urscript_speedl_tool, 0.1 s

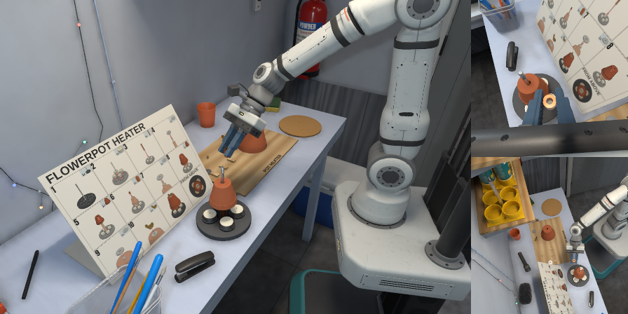R -26 499 744, -52 75 -42, -63 0 78, 17. Camera 1500, 0 57 82, 100 0 0

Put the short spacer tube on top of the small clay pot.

speedl(in_tool([0.143, -0.100, 0.022, 0.02, -0.03, -0.03]), a=5)
rq_move(227)
